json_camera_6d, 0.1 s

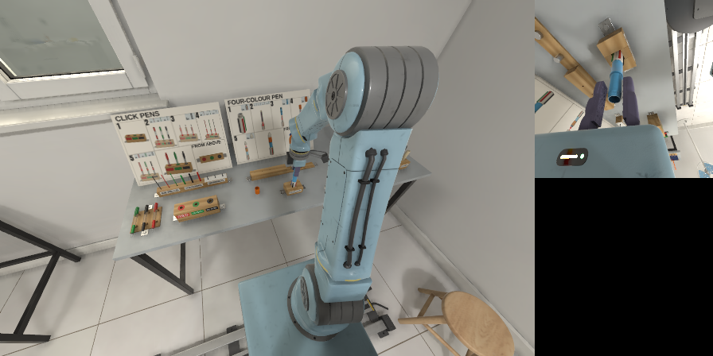R 112 -21 690, 1 68 73, 7 73 -68, 25. Camera 610, 0 -68 -73
{"arm": {"position": [0.112, -0.021, 0.690], "rotation": [0.998, -0.055, 0.044, 0.070, 0.727, -0.683], "gripper": 0.025}}

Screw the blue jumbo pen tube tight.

{"arm": {"position": [0.117, -0.022, 0.691], "rotation": [0.875, -0.355, 0.329, 0.484, 0.639, -0.598], "gripper": 0.025}}
